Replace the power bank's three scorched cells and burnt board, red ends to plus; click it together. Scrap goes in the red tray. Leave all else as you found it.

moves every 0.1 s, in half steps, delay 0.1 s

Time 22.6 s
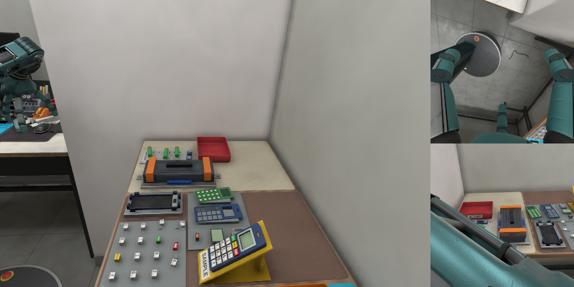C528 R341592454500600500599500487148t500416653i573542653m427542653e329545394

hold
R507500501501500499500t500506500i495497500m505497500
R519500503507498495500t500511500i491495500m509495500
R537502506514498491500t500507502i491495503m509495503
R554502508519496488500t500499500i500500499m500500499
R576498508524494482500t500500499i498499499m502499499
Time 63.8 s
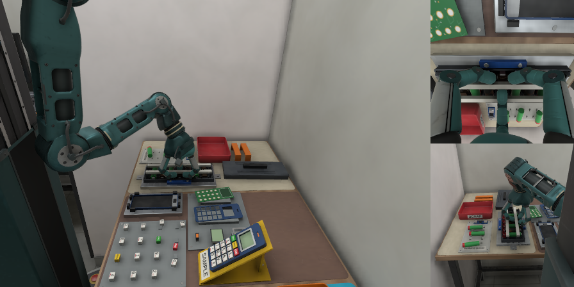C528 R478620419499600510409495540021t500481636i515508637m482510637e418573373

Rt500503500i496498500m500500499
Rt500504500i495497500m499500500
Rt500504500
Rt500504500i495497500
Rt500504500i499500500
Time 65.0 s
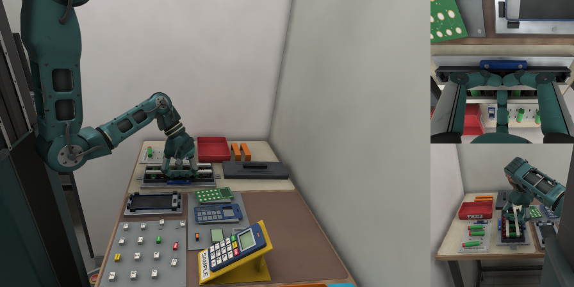C528 R478620419499600509409495541010t500490636i508505636m482510636e418573373

Ri494497496
Rt500504498i494496496m507496497
Ri493496495m508495496
Rt500504497i493496495
Rt500505497i492495494m509495495
Rt500505496i491495493m510494494
Rt500506496
Rt500506496i491495493m511494494
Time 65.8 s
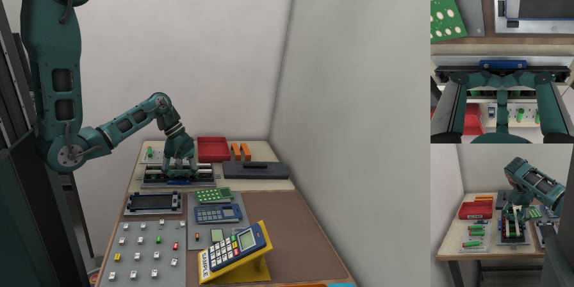C528 R478620419499600510409495541007t500492635i507504635m483510636e418573373

Ri490494492m511493493
R500498500t500507495m512493493
R500494500i489494491m513493492
R500490500
R500488500t500508494i488493490m514492491
R500490500
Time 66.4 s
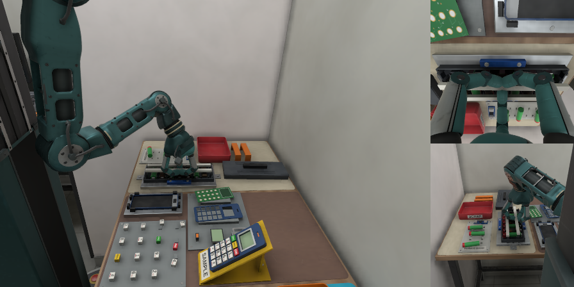C528 R478618419499600509409495541006t500493635i506504635m483510636e419573373

R500490500t500509493i487493489m515491490
hold
R501496501i486492488m516491489
hold
Rt500510492i485491487m517490488
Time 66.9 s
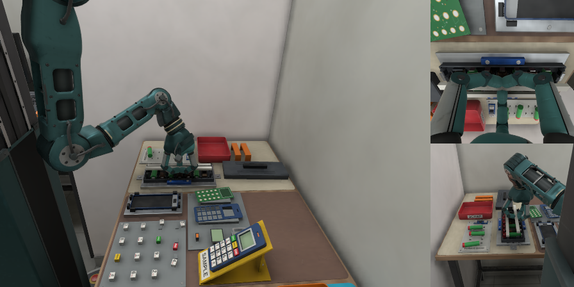C528 R478617419499600509409495540005t500493635i506503635m483510635e419573374

hold
R501490499t500511491i484491486m518490487
R503476497
R515470492501504499500
R533474484500510500500
R559488473500514500500
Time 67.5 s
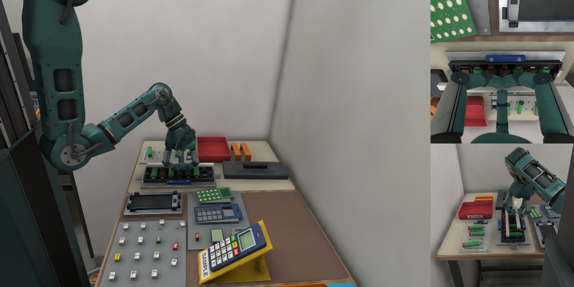C528 R481612417499600510410495543005t500493635i506503635m484509635e420573376

R580502464500518500500
R591510458499522499500
R595510456499524499500
R597510455499524499500
R597510455499524499500
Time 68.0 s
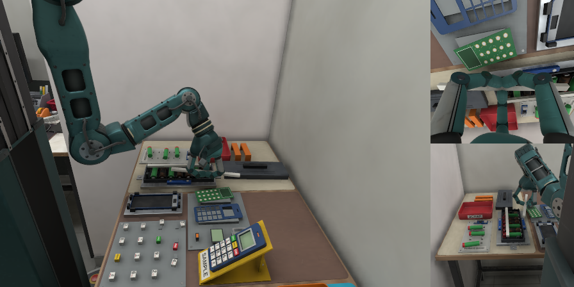C528 R504613407501599510420495560005t500493635i506503635m484509635e432574385

R597510455499522499500
R597510455500522497500
R595512456500524497500
R595512456499524499500
R595510456499522499500
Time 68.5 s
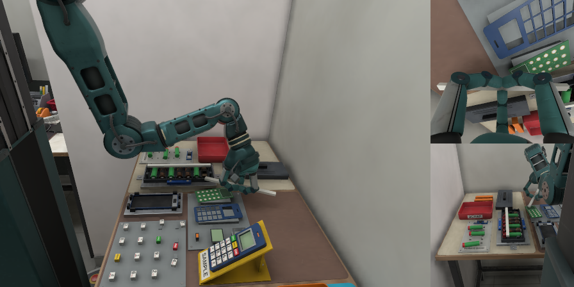C528 R530616395503600509434495575005t500493635i506503635m484509635e453570389

R595508456499522499500
R592510456499524499500
R590512459499522499500
R572522468500518497500
R550536477500512497500
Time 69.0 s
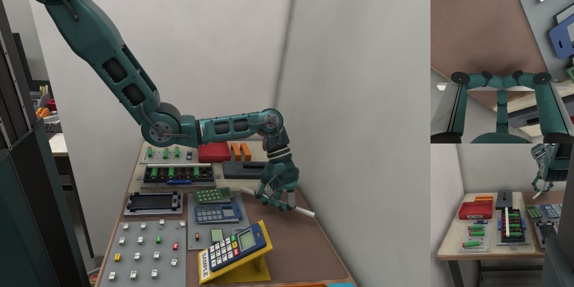C528 R553620384505600508450495586005t500493635i506503635m484509635e475560388

R525542487499506499500
R508538497
R499528501
R499520501
R500510500
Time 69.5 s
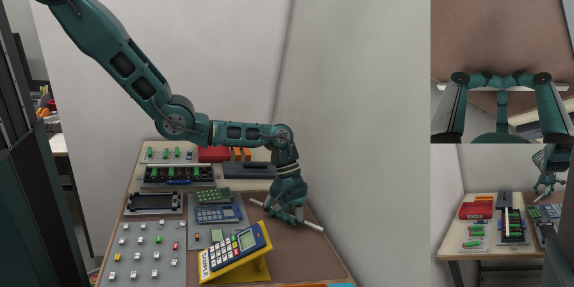C528 R556628382506600508452496588005t500493635i506503635m484509635e480556388

R499508499
hold
hold
R500504500t500509492i486492487m517490488
R500500500t500500497i495497494m510494493
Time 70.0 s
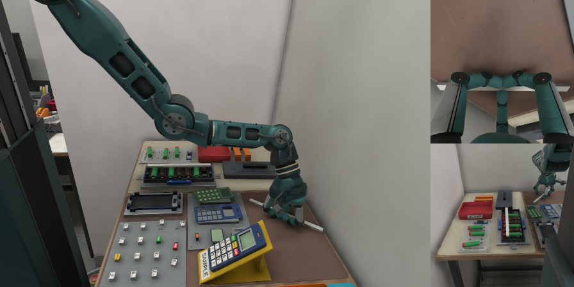C528 R556628382506600507452496588005t500493635i506503635m484509635e480556388

Rt500488502i509505500m500500499
Rt500486502i516509502m495503501
Rt500483503i517510503m494503502
R497498500t500485502i515509502m494503501
R497488500t500488502i511506502m497501501
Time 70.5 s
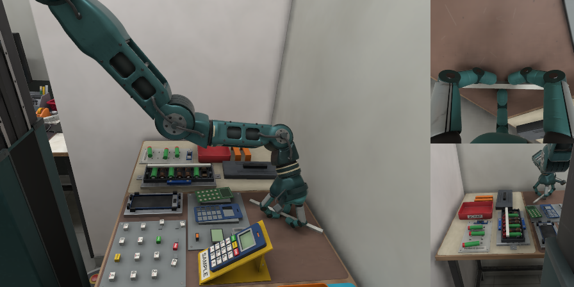C528 R556628382506600507452496588032t500476636i521512636m479512637e480556388

R499476499t500492502i507504501
R500466500t500500501i500500501
R500466500t500505499i496498500m501500500
R500478500i495497500
R500492500
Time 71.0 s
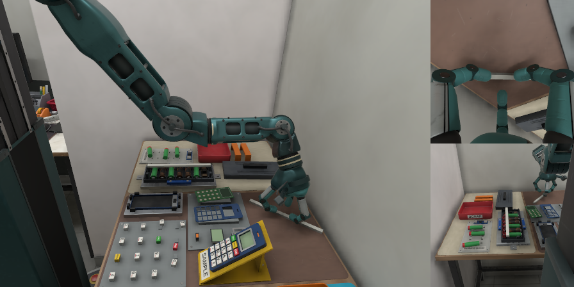C528 R556621382506600508452496588036t500473637i524514637m478513637e479557388

hold
Rt500501500
R500498500t500499500i501500500m499500500
R496486502
R489474506500498500500t500499500
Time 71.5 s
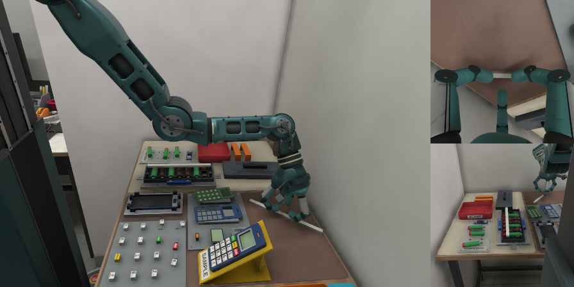C528 R556619383506600508452496588035t500474636i523513637m478513637e478558388

R467474519500492500500
R444480533499486501500
R421488547497482503500
R408492555497480503500
R401496557497478503500
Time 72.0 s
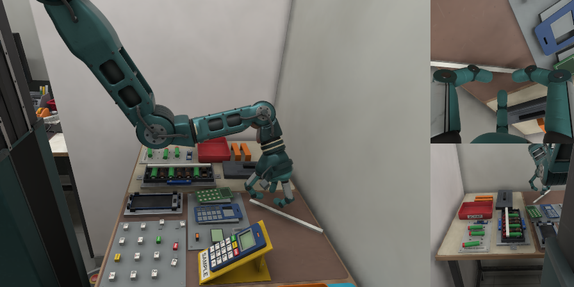C528 R540615392504600507442497581036t500474636i523513637m477513637e463566390

R401496557497476503500
R400496558497476503500
R401494559497476503500
R403494558497476503500
R403494558497476503500
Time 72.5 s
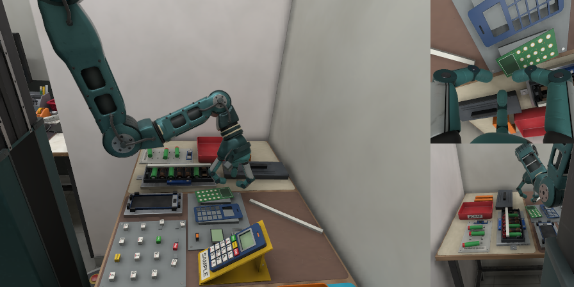C528 R512613408502600504424499565036t500474636i523513637m477513637e442572390

R401496557499476501500
R403496558499478501500
R403496558497478503500
R406496558497478503500
R411500555499478501500
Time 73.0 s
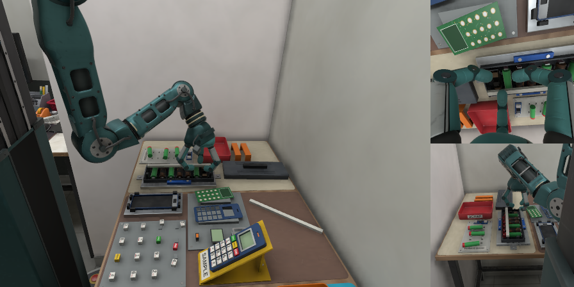C528 R487612423501600501412500548036t500474636i523513637m477513637e429574385

R423506547499482501500
R448526531499488501500
R474542517499494501500
R491540508
R499526504
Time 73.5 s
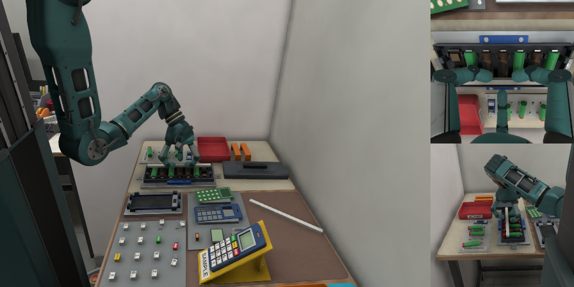C528 R477619429500600500409501541036t500474636i523513637m477513637e427574381

R501512501
R500504500
hold
hold
R501500499t500503500i497499500m503498500
R501500496t500505500i496497500m505497500
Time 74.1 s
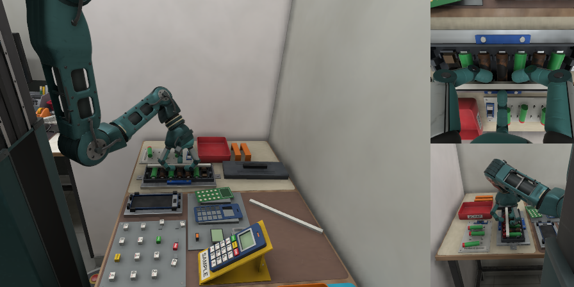C528 R477620429500600500409500541035t500474636i522513637m478513637e427574381

Rt500505500
Rt500504500i495497500m501500499
Rt500503500i496497500
Rt500503500i496497500
Rt500503500i495497500
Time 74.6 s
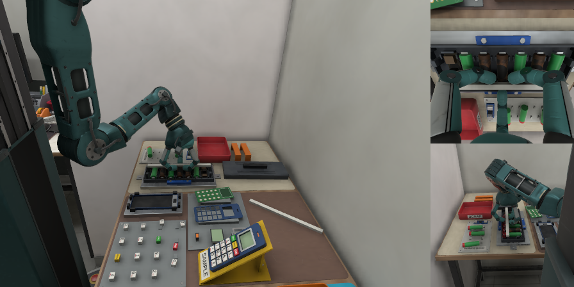C528 R477620429500600500409500541025t500480637i516509637m479512637e426574381

Rt500504500i495497500
Rt500504500i495497500
Rt500504500i495497500
Rt500504500i495497500
Rt500504500
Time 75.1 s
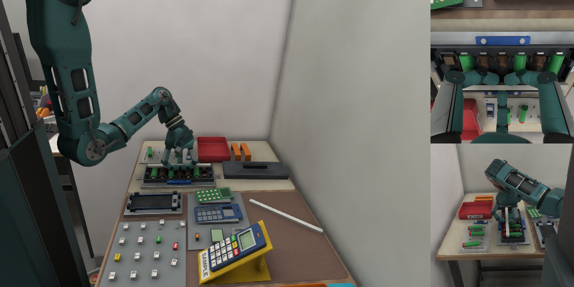C528 R477620429500600500409500541016t500486637i510506637m479512637e426574381

Rt500504500i495497499
Rt500504500i495497499
Rt500504500
Rt500504500
Rt500505500
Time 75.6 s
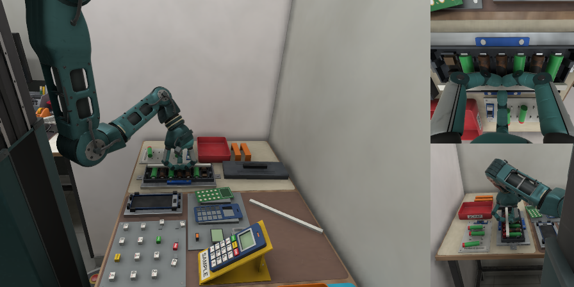C528 R477620428500600500409500541010t500491637i506504637m479512636e426574381

Rt500503497i494497495m505497497
Rt500508493i488493489m512493493
Rt500512488i482489482m517490488
Rt500513489i481489482
R501500501t500512491i483490485m515492491
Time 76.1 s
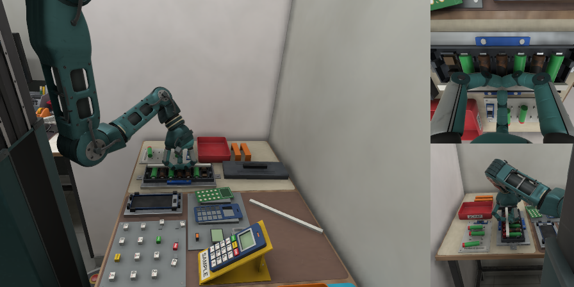C528 R477620428500600500409500541005t500493636i505503636m483510634e426574381

Rt500512491i483490485m515491491
R501496501t500513490i482490483m516491490
R501492501
R501488501
R500486500i482490484
R500490500t500511492i484491486m514492491
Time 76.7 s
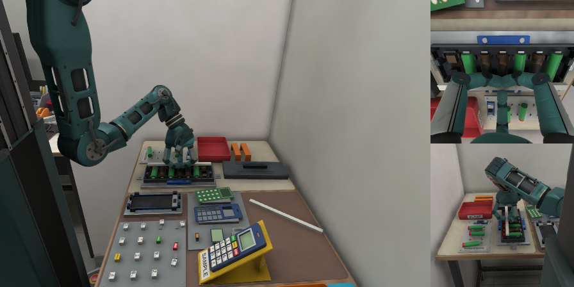C528 R477618429500600500409500541005t500493636i505503637m483510635e427574381

R500490500t500509493i486492488m511493493
hold
hold
hold
R501486499
